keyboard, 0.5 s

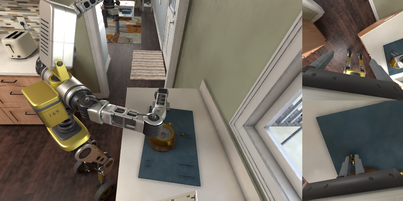R 102 805 686, 0 100 0, 100 0 -7, 14. L -237 381 1070, 0 100 0, 74 0 -67, 110. Base. Camera 846, 4 69 72, 100 -6 0

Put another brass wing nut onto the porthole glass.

R> d16 r58 s25 q49 x7
